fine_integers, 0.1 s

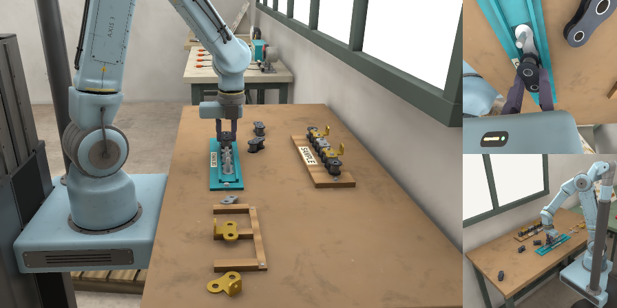R 359 132 57, 0 1 -100, 100 -1 0, 24. Camera 316 -816 422, 4 92 -40, 100 -5 0
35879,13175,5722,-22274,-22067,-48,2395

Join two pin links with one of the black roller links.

35878,13174,5222,-22273,-22064,-52,1480
